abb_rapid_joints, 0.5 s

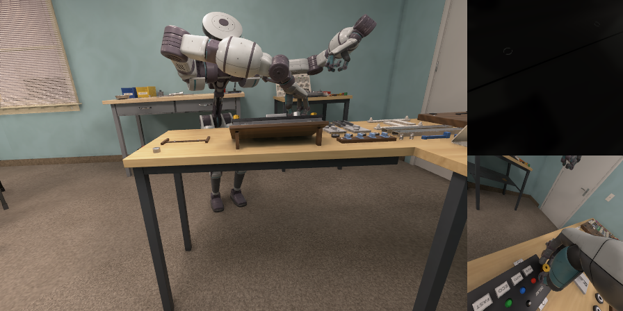R joints 138 17 -110 88 -48 43 131, 714 180 814, -1 4 -100, -17 98 4, 19, tips 20 38 152, 33 75 154, 9 79 154. L joints 129 86 -72 93 131 -114 -87, 521 570 1018, -1 0 -100, 33 94 0, 4, tips 25 -41 134, 26 -75 135, 9 -54 93. Torso joints 266. Base. Camera 1579 -406 969, -91 28 -31, 31 95 -5
T_ROB_R: MoveAbsJ [137.7,17.0,-110.4,88.0,-48.1,43.1,130.7], vmax, fine, tool0;
T_ROB_R: g_MoveTo 18.8;
T_ROB_R: Set_thumb [20.3,37.8,152.3];
T_ROB_R: Set_index [33.4,74.9,154.2];
T_ROB_R: Set_middle [8.6,79.2,153.7];
T_ROB_L: MoveAbsJ [129.3,86.4,-72.2,93.2,131.1,-113.6,-86.5], vmax, fine, tool0;
T_ROB_L: g_MoveTo 3.6;
T_ROB_L: Set_thumb [24.7,-40.7,133.7];
T_ROB_L: Set_index [26.5,-75.5,135.4];
T_ROB_L: Set_middle [8.7,-53.9,92.6];
Set_torso [266.3];
Set_base [0.0,0.0,0.0];

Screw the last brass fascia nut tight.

T_ROB_R: MoveAbsJ [132.9,14.2,-104.1,79.9,-44.9,58.6,112.2], vmax, fine, tool0;
T_ROB_R: g_MoveTo 21.0;
T_ROB_R: Set_thumb [20.7,36.9,153.0];
T_ROB_R: Set_index [34.2,78.9,154.8];
T_ROB_R: Set_middle [8.6,78.7,154.6];
T_ROB_L: MoveAbsJ [129.2,86.4,-72.3,93.1,131.1,-113.6,-86.6], vmax, fine, tool0;
T_ROB_L: Set_thumb [24.6,-40.5,133.7];
T_ROB_L: Set_index [26.1,-75.5,135.4];
T_ROB_L: Set_middle [8.6,-54.5,92.4];
Set_base [0.2,0.0,0.0];
